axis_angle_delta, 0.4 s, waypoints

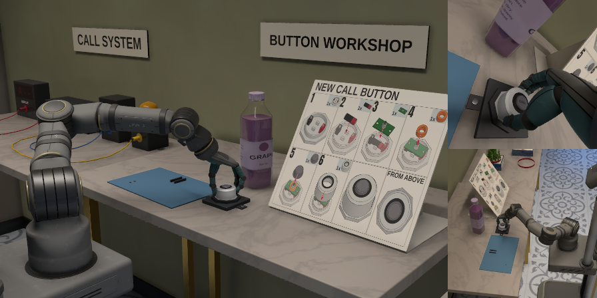R 506 -69 40, 1 0 -100, 87 -49 1, 45, tips 13 10 105, 21 67 106, 5 68 105. Base. Camera -470 -984 513, 70 66 -26, 68 -73 -1

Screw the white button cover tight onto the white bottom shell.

position: -0.1 0.1 -0.2; rotation: 0.01 0.01 -1.00 33.9; gripper: 3.1; thumb: 0.2 2.4 -0.4; index: -0.2 -1.4 -0.2; middle: 0.0 -1.4 -0.3
base: 0.0 0.0 0.0
